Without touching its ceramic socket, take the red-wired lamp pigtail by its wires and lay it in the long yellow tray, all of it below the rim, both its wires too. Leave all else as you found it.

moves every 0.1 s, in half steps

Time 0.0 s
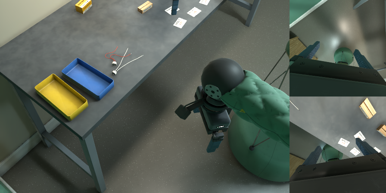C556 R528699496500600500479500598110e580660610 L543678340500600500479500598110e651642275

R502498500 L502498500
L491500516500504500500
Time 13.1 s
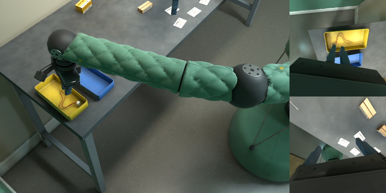C556 R528699496500600500479500598110e580660610 L438704389484599500445491583014e571656362

L526442499
L520466499
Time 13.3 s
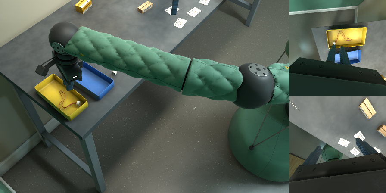C556 R528699496500600500479500598110e580660610 L441699389484599500445491583014e573652359

R502496498
L504498500
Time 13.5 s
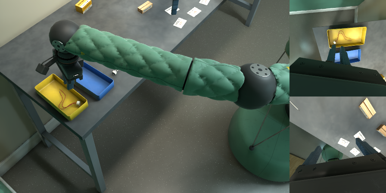C556 R528699496500600500479500598110e580660610 L441699389484599500445492583014e573651358

hold
hold
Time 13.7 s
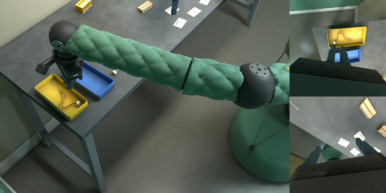C556 R527699496500600500479500598110e580660610 L441699389485599500445492583014e573651358

hold
hold
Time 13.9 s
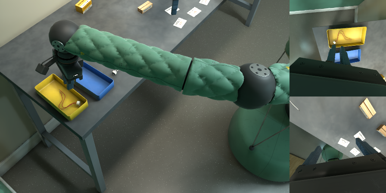C556 R528699496500600500479500598110e580660610 L441699389485599500445492583014e573651358

hold
hold
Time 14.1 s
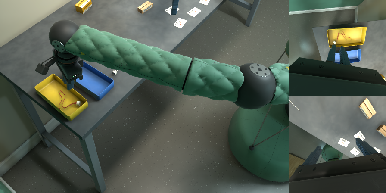C556 R528699496500600500479500598110e580660610 L441699389485599500445492583014e573651358

hold
hold
